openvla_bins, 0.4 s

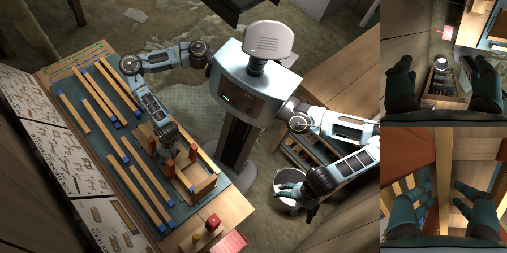R -108 139 1423, -10 53 84, 77 -49 40, 38, tips 19 -27 131, 19 27 131, -19 27 131, -19 -27 131. L 357 264 1071, -5 50 87, -75 -59 29, 112, tips 19 66 131, 19 -66 131, -19 -66 131, -19 66 131. Base. Camera 1414, 5 -49 -87

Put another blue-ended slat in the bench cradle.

115 118 74 134 135 125 88 128 128 128 128 128 128 128 128 128 128 128 128 128 128 128 128 128 128 255 128 128 128 128 128 128 128 128 128 128 128 128 128 128 128
